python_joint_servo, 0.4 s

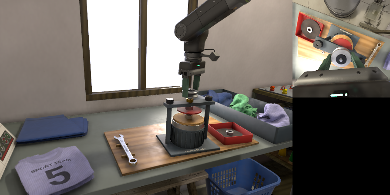R joints -20 39 83 0 58 2, 566 111 230, 0 0 -100, -30 95 0, 61. Torso joints 501. Base. Camera -19 618 423, 85 -45 -28, -47 -88 2
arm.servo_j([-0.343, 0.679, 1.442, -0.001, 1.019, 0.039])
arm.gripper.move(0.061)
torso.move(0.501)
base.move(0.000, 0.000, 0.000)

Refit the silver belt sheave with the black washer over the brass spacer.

arm.servo_j([-0.343, 0.693, 1.452, -0.002, 0.994, 0.040])
arm.gripper.move(0.051)
